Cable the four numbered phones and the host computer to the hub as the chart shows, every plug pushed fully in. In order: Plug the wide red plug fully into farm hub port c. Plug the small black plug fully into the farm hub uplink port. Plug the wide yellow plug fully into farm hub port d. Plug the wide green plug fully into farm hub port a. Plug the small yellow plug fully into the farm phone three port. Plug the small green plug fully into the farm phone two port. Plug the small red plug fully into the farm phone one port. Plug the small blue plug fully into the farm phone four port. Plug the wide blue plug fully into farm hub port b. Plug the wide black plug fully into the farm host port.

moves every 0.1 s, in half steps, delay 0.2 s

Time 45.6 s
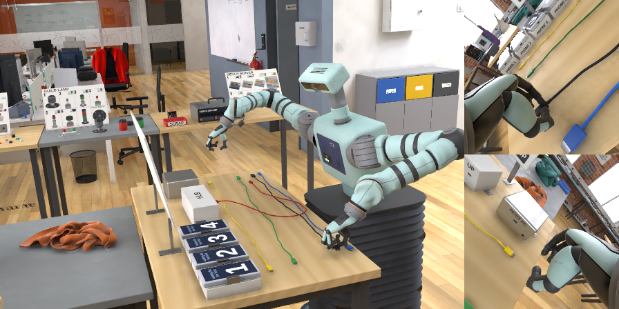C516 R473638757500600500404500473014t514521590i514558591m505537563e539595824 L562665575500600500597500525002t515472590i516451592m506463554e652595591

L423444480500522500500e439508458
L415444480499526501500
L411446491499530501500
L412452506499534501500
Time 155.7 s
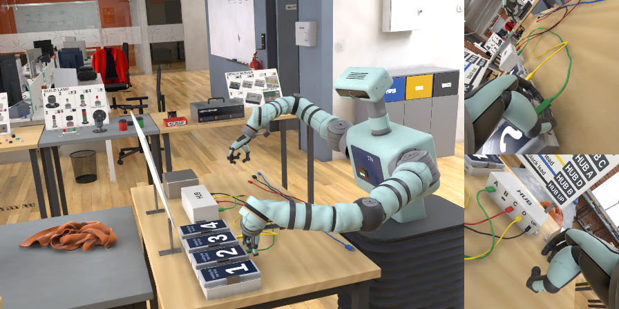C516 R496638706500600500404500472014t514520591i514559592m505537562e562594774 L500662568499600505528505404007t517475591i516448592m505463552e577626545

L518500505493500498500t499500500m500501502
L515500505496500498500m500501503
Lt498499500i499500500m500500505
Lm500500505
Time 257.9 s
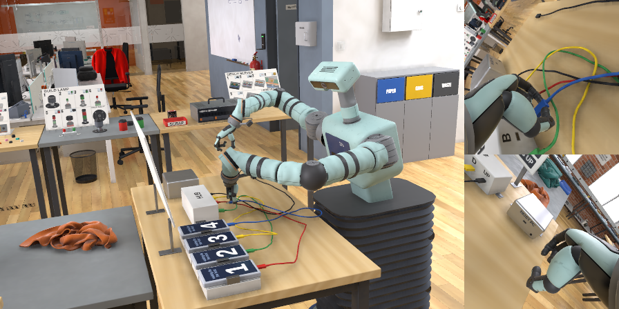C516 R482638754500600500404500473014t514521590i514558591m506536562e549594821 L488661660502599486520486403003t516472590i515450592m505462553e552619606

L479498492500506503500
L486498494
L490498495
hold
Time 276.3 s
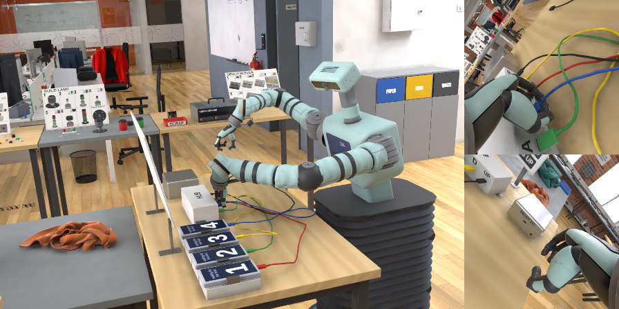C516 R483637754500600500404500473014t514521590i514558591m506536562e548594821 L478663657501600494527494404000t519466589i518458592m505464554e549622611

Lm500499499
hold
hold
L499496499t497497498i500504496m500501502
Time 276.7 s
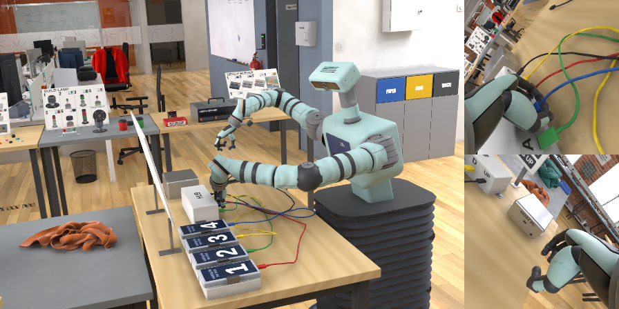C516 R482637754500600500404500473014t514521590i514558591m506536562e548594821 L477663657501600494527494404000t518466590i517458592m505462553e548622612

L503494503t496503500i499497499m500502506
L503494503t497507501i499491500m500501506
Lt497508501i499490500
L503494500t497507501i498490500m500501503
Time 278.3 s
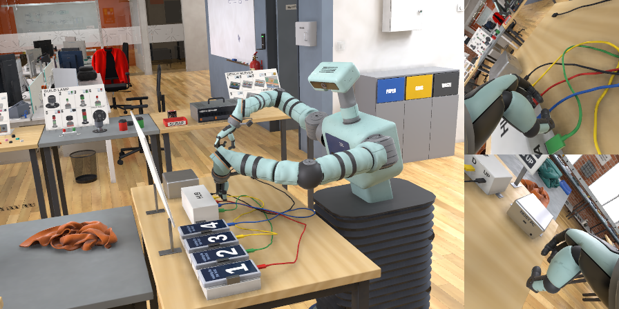C516 R482638754500600500404500473014t514521590i514558591m506536562e549594821 L479657658501600494527494404006t514474590i515447592m505464562e549619609

hold
R506500492500496500500t500499500i500501500 L510480499
R509506484500492500500 L518462502
R514512474501488501500 L535452506
R517516468501486501500 L552448501503496500500t500504501i499497500
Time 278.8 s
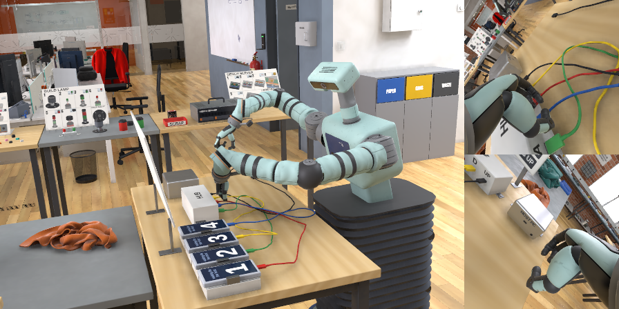C516 R482638753501600500404500472014t514520590i514558591m506536562e548594821 L480655658501600494527494404005t514474590i515447592m505464562e550618609

R516512473500488500500 L562454474503484500500t500506501i499495500
R513508478500490500500 L564466443503474500500t500505500
R509502486 L561478424503468500500e572480422
L556488418501466499500
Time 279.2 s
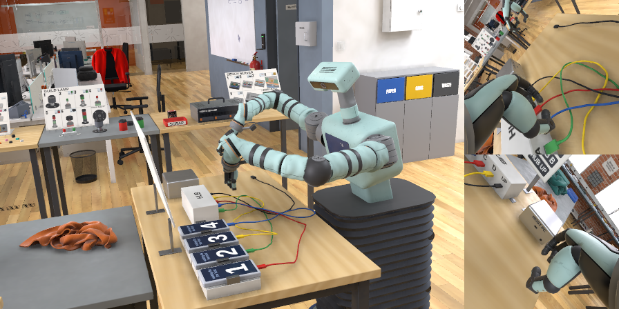C516 R485642748500600500407500463015t514520590i514559591m506536562e546596820 L490646657501600495532495405009t514476591i514445592m505464562e556613599

L553490415501466499500t500501500
L551488416503464500500
L551488416503464500500
L551488416501466499500
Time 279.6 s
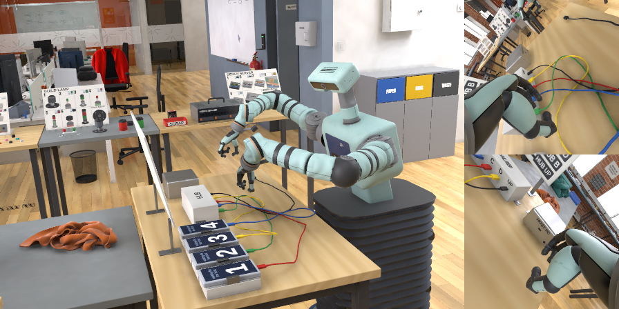C516 R486642746500600500408500461015t514520590i514559591m506536562e545596820 L502643640501600496555497416013t514479590i514442592m505464562e574609583

L551488416501466499500
L551488416503466500500
L551488416503466500500
L551488419501466499500
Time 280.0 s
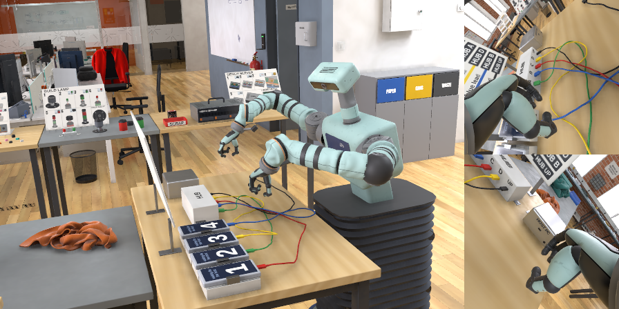C516 R486642746500600500408500461015t514520590i514559591m506536562e545596820 L513641621501600498575498434014t514479591i514442592m505464562e594605574

L547490426500468500500
R501498501 L540490434500472500500
L531492448500478500500
L522494464500484500500
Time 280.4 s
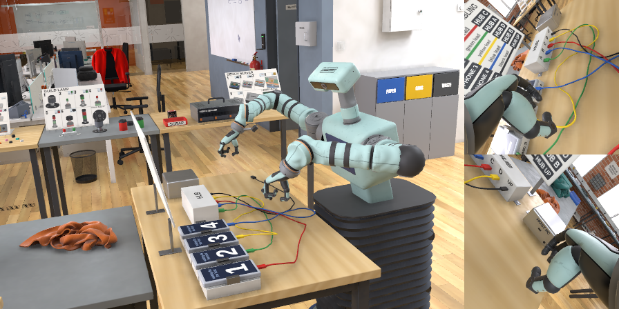C516 R486642746500600500408500461015t514520590i514559591m506536562e545596820 L523639604500600500590500455014t514479591i514442592m505464562e614599572

L514496482
L506496495500498500500
hold
hold
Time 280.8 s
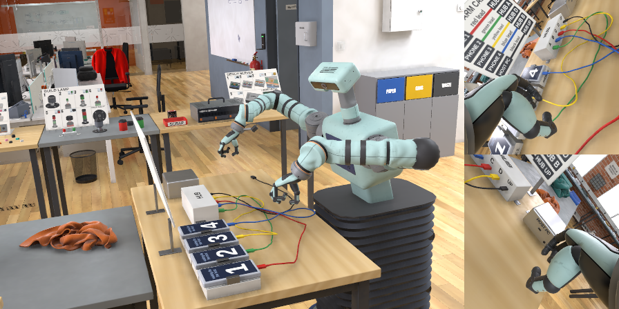C516 R486642746500600500408500461015t514520590i514559591m506536562e545596820 L528638595500600501594500467014t514479591i514442592m505464562e622595573

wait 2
L503496503
L501496504
hold
L501498501
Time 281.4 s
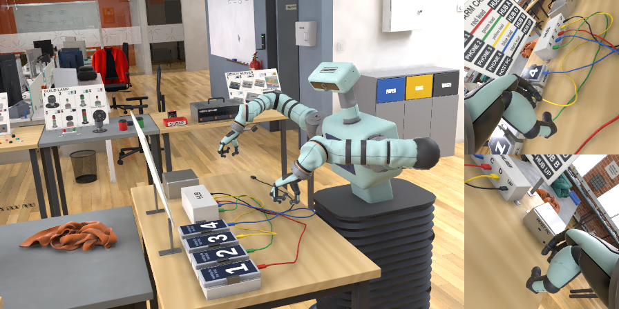C516 R486642746500600500408500461015t514520590i514559591m506536562e545596820 L528638595500600501594500467014t514479591i514442592m505464562e622595573

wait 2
B496499500
B483498500
B468497500
B457497500
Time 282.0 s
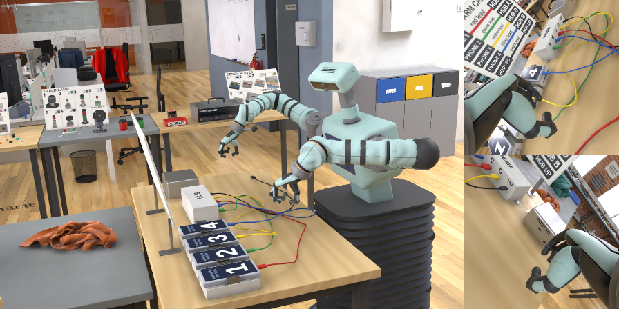C516 R486643746500600500408500461015t514520590i514559591m506536562e546596820 L528638596500600501594500467014t514479591i514442592m505464562e622595573

B453496500
B458496500
B471497500
B487499500
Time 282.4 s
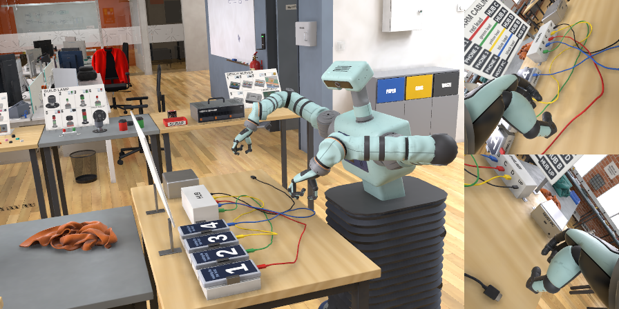C516 R503642753500600500408500461015t514520590i514559591m506536562e562596827 L546637602499600500594501467014t514479591i514442592m505464562e639595579

hold
hold
L503496500
hold
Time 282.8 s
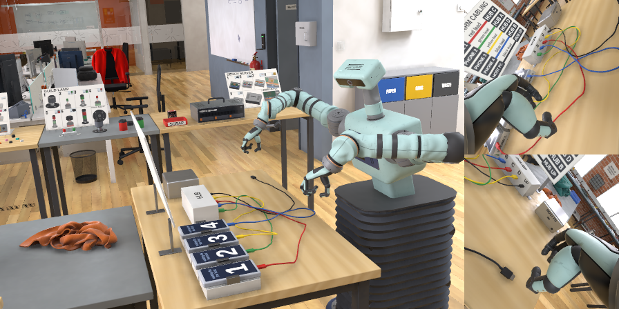C516 R510643756500600500408500461015t514520590i514559591m506536562e568597829 L552638605500600501594500467014t514479591i514442592m505464562e645596582

hold
hold
hold
hold
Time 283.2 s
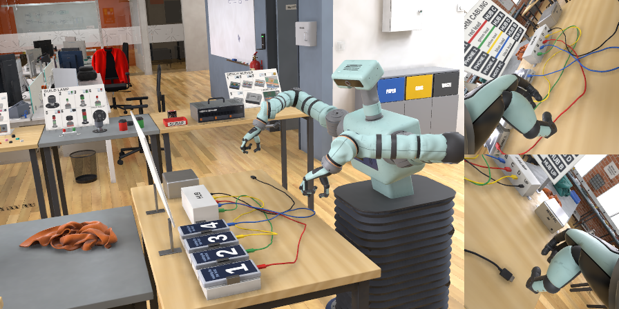C516 R510642756500600500408500461015t514520590i514559591m506536562e569596829 L553637605499600500594501467014t514479591i514442592m505464562e646595582

hold
R504516502
R504536502
R503554503
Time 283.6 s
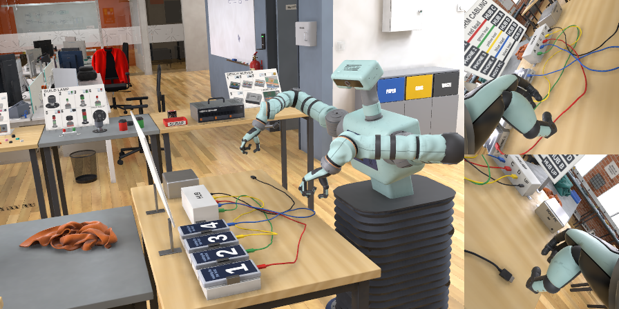C516 R509643755500600500408500461015t514520590i514559591m506536562e569596829 L552638605500600501594500467014t514479591i514442592m505464562e646595582

R501562501
R501552501
R501534501
R504516502
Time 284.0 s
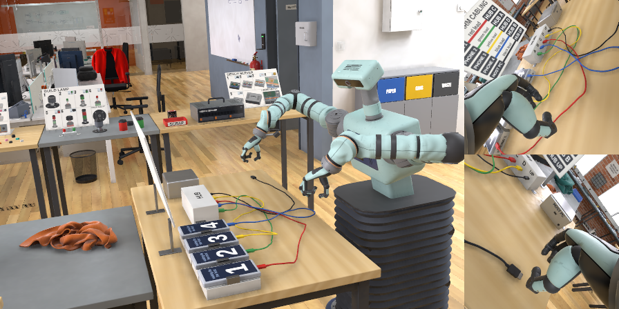C516 R509654755500600500408500461015t514520590i514559591m506536562e567599829 L552638605500600501594500467014t514479591i514442592m505464562e646595582

R504504502
R501498501
hold
R501500499
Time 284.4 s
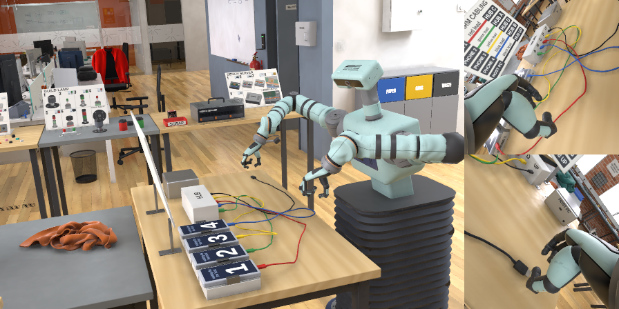C516 R510659756500600500408500461015t514520590i514559591m506536562e567601829 L552638605500600501594500467014t514479591i514442592m505464562e646595582

R504512496t500502499i500497499
R509526492499498501500t500501500i500499500
R509532492t500502500i500498500
R509532495t500500501i500501501
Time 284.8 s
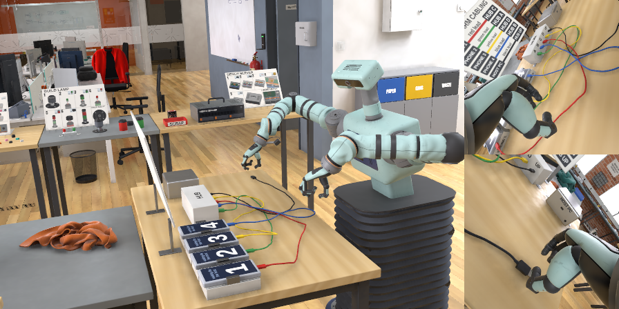C516 R510661755500600500408500461014t514520590i514558591m506536562e566602829 L552638605500600501594500467014t514479591i514442592m505464562e646595582

R507528496
R504524499
R503518500
R503510500
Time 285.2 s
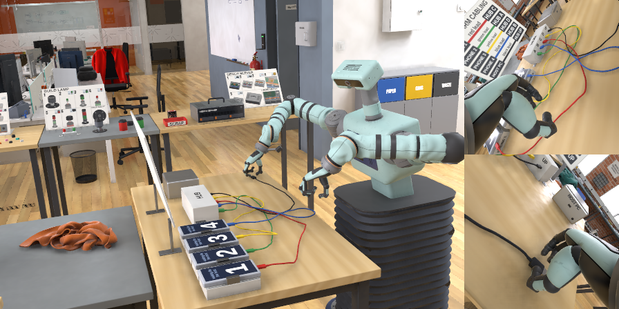C516 R511669754500600500408500460013t514521591i514558592m506536562e564605828 L552638605500600501594500467014t514479591i514442592m505464562e646595582

R501504501
hold
hold
hold
R503500500501500499500
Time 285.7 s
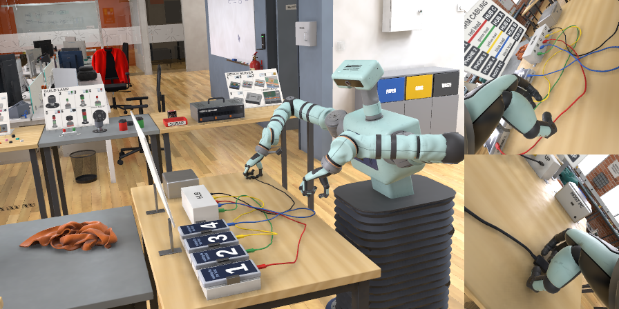C516 R511671754499600500408499460013t514521591i514558591m506536562e564606828 L552638605500600501594500467014t514479591i514442592m505464562e646595582

R504500502t501503500i500497500
Rt501505500i501495500
hold
Ri500496501
R501498501i500496501
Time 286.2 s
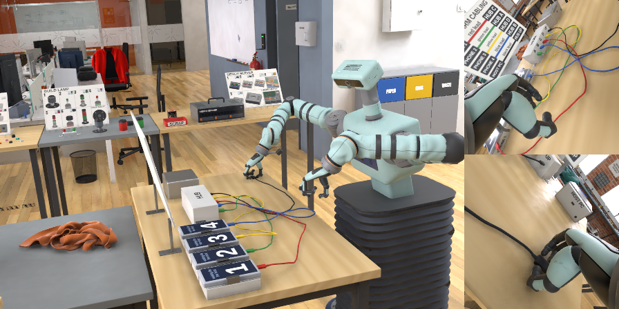C516 R511671754500600500408500460010t514523591i515556591m506536562e564606828 L552638605500600501594500467014t514479591i514442592m505464562e646595582

Rt500502500i500496501
R501500501t500498500i500499500
Rt500502498i501497498m500500499
Rt500507496i501494496m500500497
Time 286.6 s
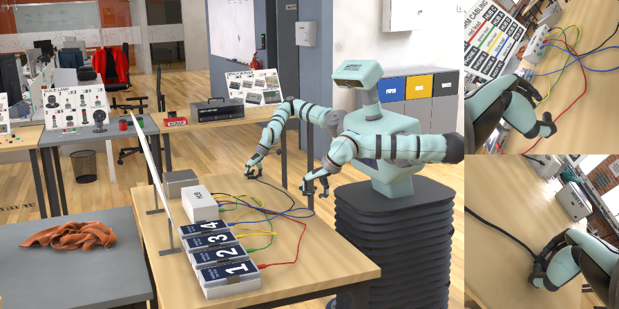C516 R511671753500600500408500460006t515525591i515551592m506536562e564606828 L552638605500600501594500467014t514479591i514442592m505464562e646595582

Rt501510495i502491495
Rm500500497
Rt501510496i502490496m500500497
hold
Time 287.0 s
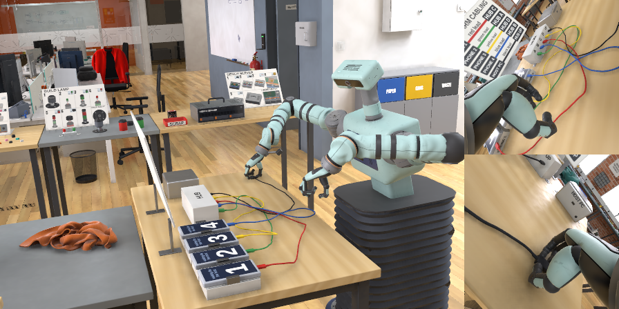C516 R511671754500600500408500460005t515526590i515551591m506536560e564607828 L552638605500600501594500467014t514479591i514442592m505464562e646595582

Rm500500497
R503500500
hold
Rm500500498
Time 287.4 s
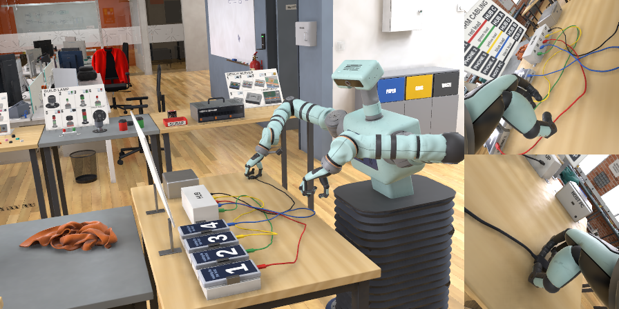C516 R511671754500600500408500460004t515526590i516550591m506537556e564606828 L552638605500600501594500467014t514479591i514442592m505464562e646595582

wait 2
R501488501t502514493i502486492m500501499
R501472501500498500500t502515492m500501499
R500458497500492500500t502517491i503484490
R499454493500486500500m500501499
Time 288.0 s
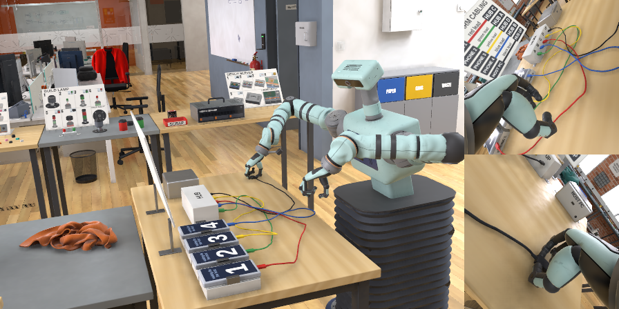C516 R511670754500600500408500460004t515526590i516550591m506537554e564606828 L552638605500600501594500467014t514479591i514442592m505464562e646595582

R496462490500478500500
R494472487500470500500
R492480485500466500500
R494484484499464499500
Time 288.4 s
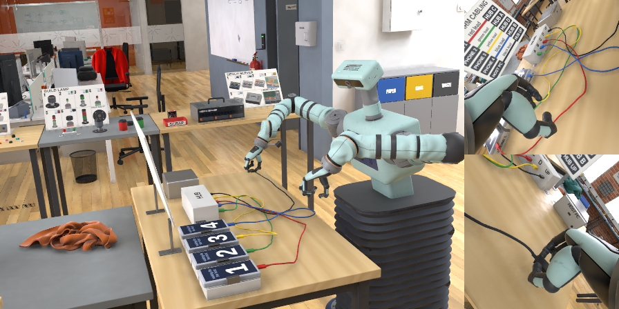C516 R511662752500600500413500450005t516526590i515550591m506538553e565603828 L552638605500600501594500467014t514479591i514442592m505464562e646595582

R495484486499464499500
R495482486499464501500
R495484483499466501500
R495484483500466500500
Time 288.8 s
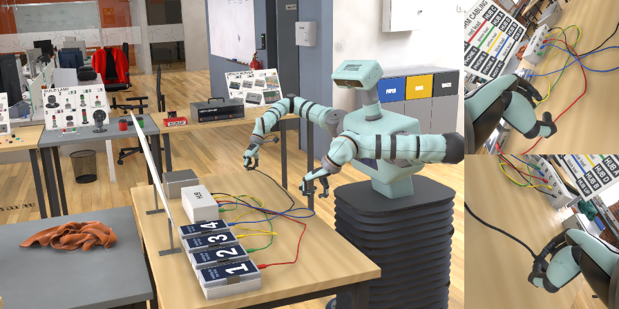C516 R509659749501600500429501429005t516526591i515550591m506538553e564603827 L552638605500600501594500467014t514479591i514442592m505464562e646595582

R494484484500464500500
R494484484500464500500
R495484486500464500500
R495484486499464501500
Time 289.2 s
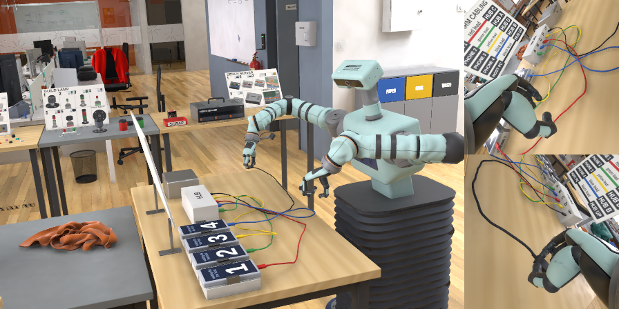C516 R507656745500600500451500413005t516526591i515550591m506538553e560605825 L552638605500600500594500467014t514479591i514442592m505464562e646595582

R494484484499464501500
R494484484500464500500
R494484484500466500500
R494484484500466500500
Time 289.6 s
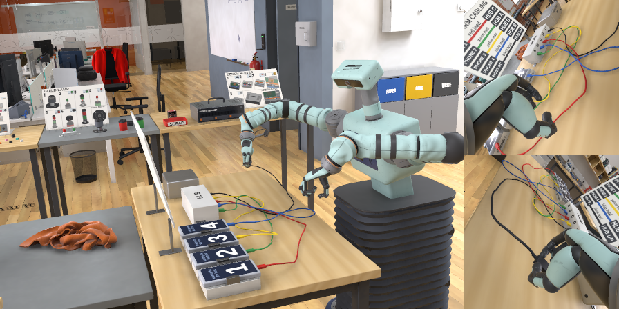C516 R506653741500600500477500403005t516526591i515550591m506538553e555608821 L552638605500600500594500467014t514479591i514442592m505464562e646595582

R495484486500464500500e469506466
R495484486500464500500
R495484486501468501500
R495484486501470501500
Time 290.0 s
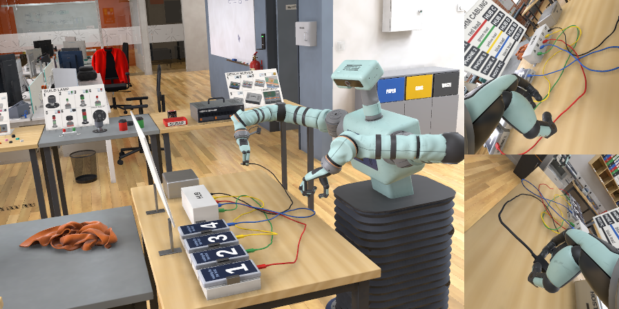C516 R504650738500600500504500400005t516526591i515550591m506538553e549610815 L552638605500600500594500467014t514479591i514442592m505464562e646595582

R496488490500474500500
R497490494500482500500
R500494497500492500500
R501496499500498500500
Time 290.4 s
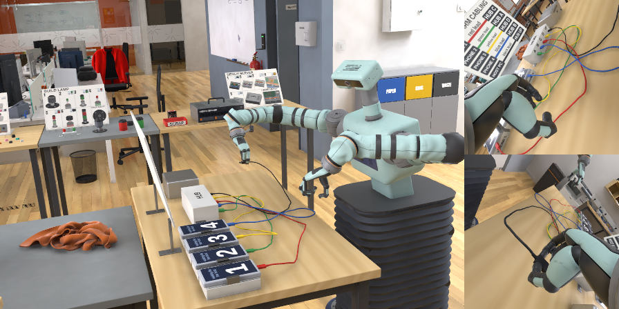C516 R502647735500600500527500404005t516526591i515550591m506538553e544611808 L552638605500600501594500467014t514479591i514442592m505464562e646595582

hold
hold
hold
B508498500
R503498503 B522493500
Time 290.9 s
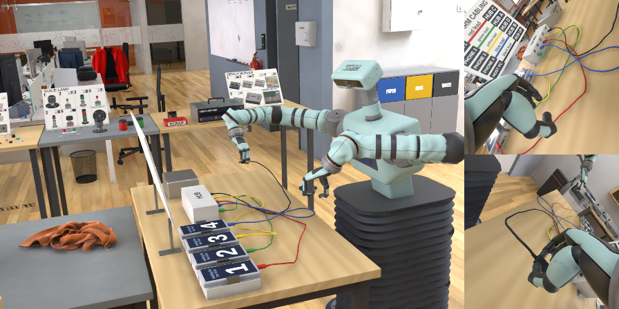C516 R502647734500600500531500405005t516526591i515550591m506538553e543611807 L552638605500600501594500467014t514479591i514442592m505464562e646595582

B536489500
B544488500
B545488500
B539489500
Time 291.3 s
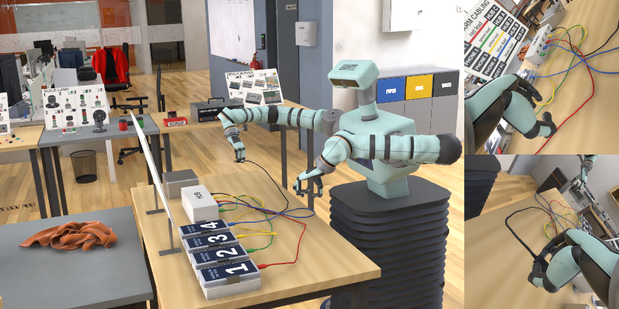C516 R494646734500600500531500405005t516526591i515550591m506538553e534612806 L544637605499600501594501467014t514479591i514442592m505464562e636596582

B528492500
B513496500
hold
hold
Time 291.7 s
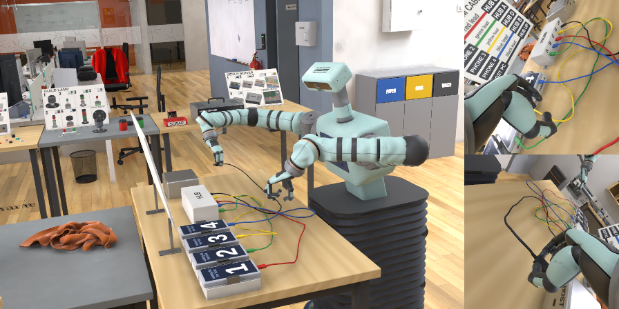C516 R474648734501600500531500405005t516526591i515550591m506538553e517611807 L524638605500600500594500467014t514479591i514442592m505464562e620595582

hold
hold
hold
hold
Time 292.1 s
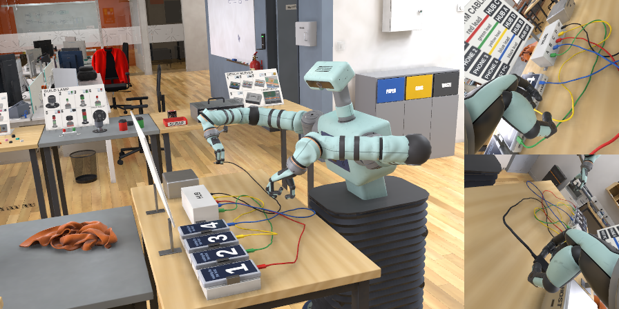C516 R476646734500600500531500405005t516526591i515550591m506538553e516611807 L526637605499600500594501467014t514479591i514442592m505464562e619595582

hold
hold
hold
R493514498
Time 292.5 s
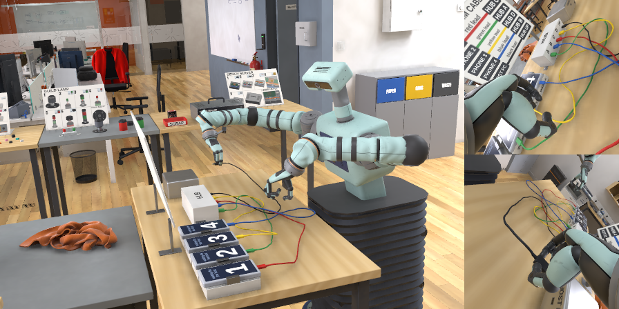C516 R475647734500600500531500405005t516526591i515550591m506538553e516611807 L525638605500600501594500467014t514479591i514442592m505464562e619595582

R485532498
R482546498
R479550497
R485544498
